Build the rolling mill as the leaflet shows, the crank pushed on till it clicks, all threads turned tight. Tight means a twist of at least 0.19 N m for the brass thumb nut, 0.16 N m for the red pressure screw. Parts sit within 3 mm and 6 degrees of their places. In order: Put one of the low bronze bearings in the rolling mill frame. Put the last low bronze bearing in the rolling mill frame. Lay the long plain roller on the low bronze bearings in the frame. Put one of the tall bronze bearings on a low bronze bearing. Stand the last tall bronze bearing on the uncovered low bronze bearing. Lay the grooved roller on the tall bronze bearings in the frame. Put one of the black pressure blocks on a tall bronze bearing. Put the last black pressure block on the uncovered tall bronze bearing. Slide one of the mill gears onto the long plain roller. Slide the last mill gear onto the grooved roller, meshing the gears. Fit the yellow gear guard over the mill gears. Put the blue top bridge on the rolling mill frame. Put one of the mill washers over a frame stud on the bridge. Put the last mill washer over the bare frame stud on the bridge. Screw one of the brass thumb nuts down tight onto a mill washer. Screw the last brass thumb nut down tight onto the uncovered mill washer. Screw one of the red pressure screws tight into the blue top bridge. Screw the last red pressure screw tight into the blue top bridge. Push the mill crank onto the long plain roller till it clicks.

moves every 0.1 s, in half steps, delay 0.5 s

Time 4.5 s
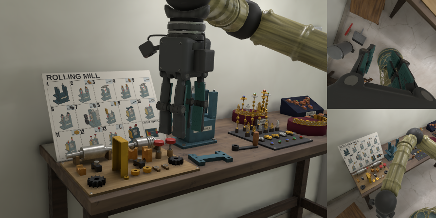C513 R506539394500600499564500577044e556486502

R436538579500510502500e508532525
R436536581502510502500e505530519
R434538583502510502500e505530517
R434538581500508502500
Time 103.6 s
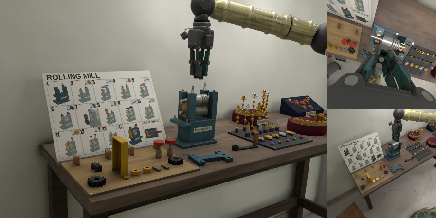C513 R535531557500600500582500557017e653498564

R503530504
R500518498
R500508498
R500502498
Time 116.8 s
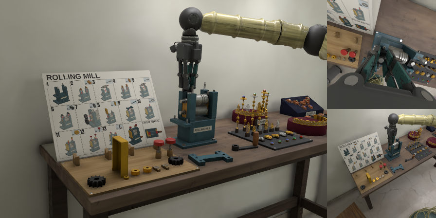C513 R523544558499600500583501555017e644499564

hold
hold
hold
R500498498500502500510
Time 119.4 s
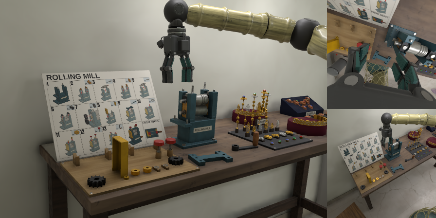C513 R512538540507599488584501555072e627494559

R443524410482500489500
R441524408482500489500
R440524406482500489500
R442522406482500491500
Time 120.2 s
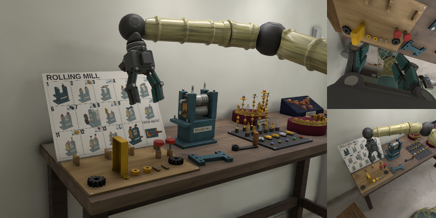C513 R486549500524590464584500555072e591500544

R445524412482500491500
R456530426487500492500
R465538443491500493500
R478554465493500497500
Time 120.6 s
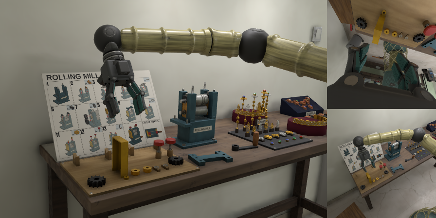C513 R473554480532582452584499555072e573507532

R489568482496502499500
R497574494
R498568498
R500552498
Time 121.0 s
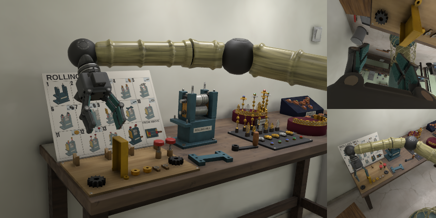C513 R461560460538573443584499555072e556517514

R500536498
R502520500
R500510500
R500504500
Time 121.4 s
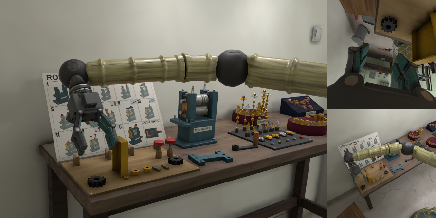C513 R458573457539570440584500554072e554524512

hold
hold
hold
hold
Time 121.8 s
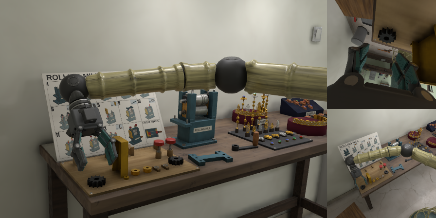C513 R458582457539570440584500554072e554528512

R500508500500500500486
R500520500
R500532500
R500536500
R500532500
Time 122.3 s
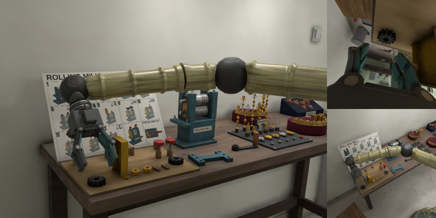C513 R458582457539571441584500554072e554529512

R500522500
R500512498
R500508498
hold
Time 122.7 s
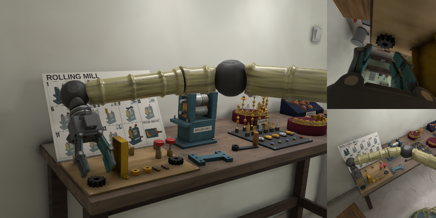C513 R458587457539570440584500554058e554531512

hold
hold
R502498500500500500460
R500500500500500500460
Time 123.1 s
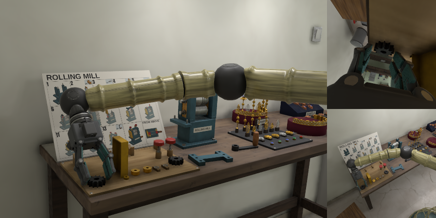C513 R458592457539570440584500554058e553534511

R500500500500500500460
hold
R500500500500500500460
R500498500500500500490
R500498500500500500490
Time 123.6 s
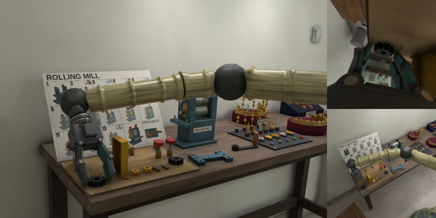C513 R458592457539570440584500554058e554534511

R500500500500500500490
hold
hold
hold
hold
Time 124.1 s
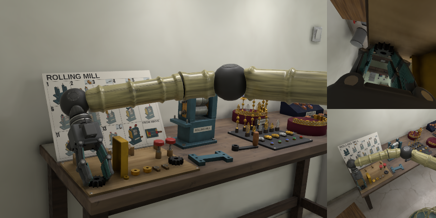C513 R458592457539570440584500554046e553534511

R500486498
R500468498
R502440500
R502416500
R501400504502500500500
R503400508504504499500e505438507
R509414521512508498500
R518432536520514497500
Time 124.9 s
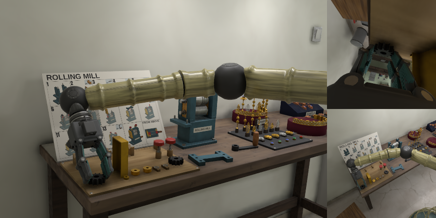C513 R458589457539570440584500554046e554532511

R527452554531522493500
R534470572541530491500
R540482585549536490500
R544492596555540487500
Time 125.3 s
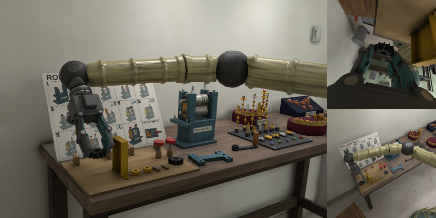C513 R458568458538572442585498552046e556518514

R544498600557540487500
R546500598557540487500
R546498598559540489500
R546498598559540489500
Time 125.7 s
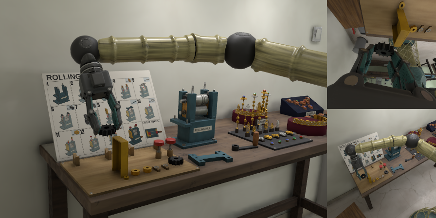C513 R464559469533582453592485537046e563508521

R546498598559540487500
R546498598559540487500
R548496598559542487500
R548498596559540487500e501460480
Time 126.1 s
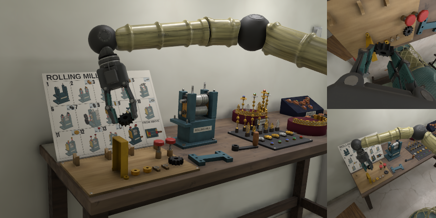C513 R473559490531593479595468498046e573493527

R549504593555538487500e492452465
R551512589551536488500e490458465
R554524583543530489500e491468469
R556536574535522492500e495482485
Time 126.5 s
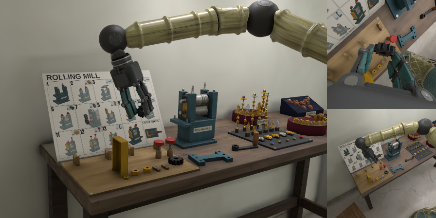C513 R485559514539591513583472451046e580481527

R549540555521514495500e504498501
R538538536512508496500e508508513
R526530522e506508511
R518522513502500500500e506506509
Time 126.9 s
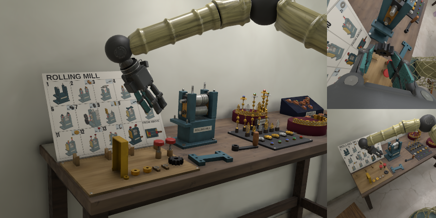C513 R495560532551580531565488425046e579474523

R511512506502500500500e505504507
R506506501
R502502500
hold
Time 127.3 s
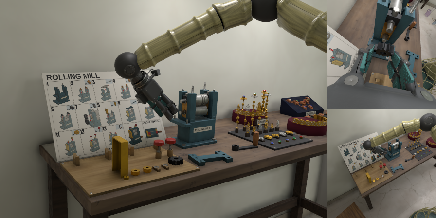C513 R506568545559572538555499416046e580472523

hold
hold
hold
hold
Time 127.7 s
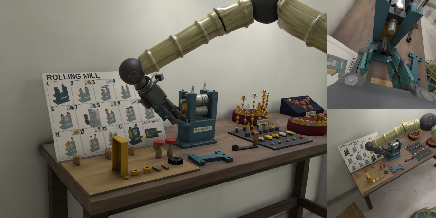C513 R509572548559571539555500416046e581473524

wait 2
R502500500
R504500501502498498500
R506500501502496498500
R509498503
R509498505
R509498505
R509500505
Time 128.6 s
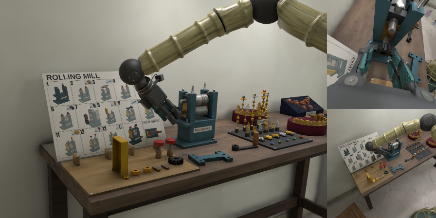C513 R509572548559571539555500416046e581473524

R511498504
R511498504
R509498507
R509498507
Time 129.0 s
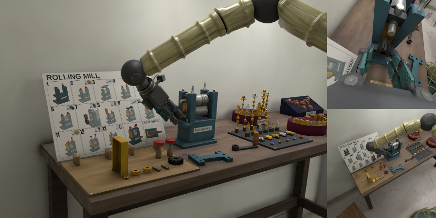C513 R511572548559570540556500417046e582473525

R509498505
R509498505
R507498503
R504498501
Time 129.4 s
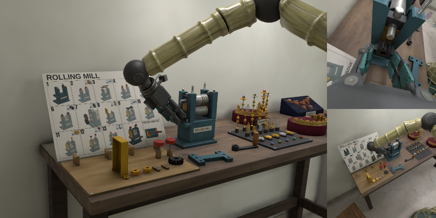C513 R513572550559570540556500417046e584472526

hold
hold
hold
R502500500500500500510
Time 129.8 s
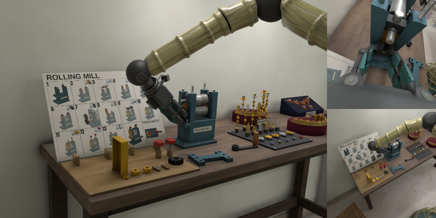C513 R515572551559570540556500417046e586472527

R502500500500500500507
hold
hold
hold
hold
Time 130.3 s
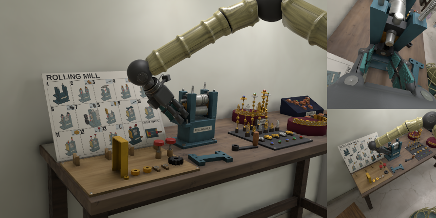C513 R515572552559570540556500417046e586472528

R491490493
R482480487
R479462485
R484446486
R492438487503504504500
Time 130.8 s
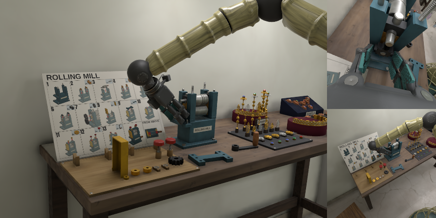C513 R515572552559570540556500417053e586472528

R498444486508510509500
R501464480513522518500
R501486469521534529500
R502504459529546540500
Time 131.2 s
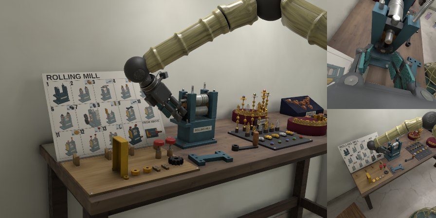C513 R512568550559570540556500417053e585470526

R502512449536556549500
R503514443539562553500
R503514443539562553500
R501514443537562553500
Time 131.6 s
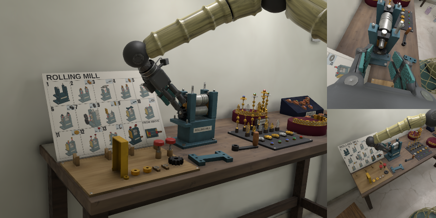C513 R511557546557572539549509413053e588464524

R499514445537562553500
R502514447537560553500
R501514445537558551500
R502512447537558551500
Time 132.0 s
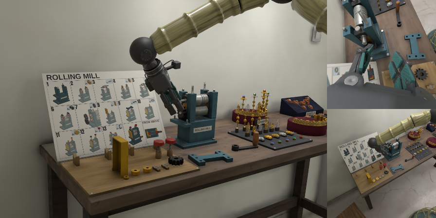C513 R512560535544581539496545411053e592454519

R502512447537560551500e476456411
R504514447537560551500e468460400
R502512447537560551500
R502518449536556549500
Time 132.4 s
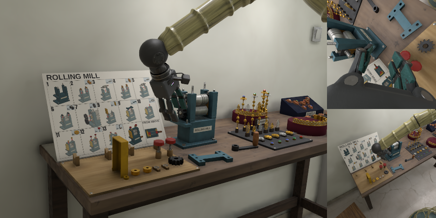C513 R512563524532584544447554435053e593447512

R503530457531550542500
R503542465523540533500
R500552478516526524500
R500552486510514515500
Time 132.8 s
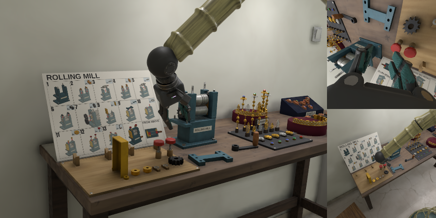C513 R512566513522580556410538481053e587438494

R501540494505508505500
R500526498500502502500
R500516500
R500508500500500500500
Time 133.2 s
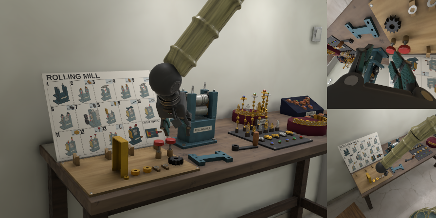C513 R513572504521573566403508522053e577436473

R500502498
hold
hold
hold
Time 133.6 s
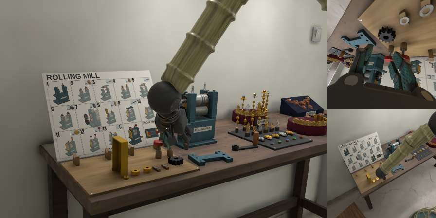C513 R513582502521571568404500529053e570442469

hold
R500510500
R502520502
R502530502
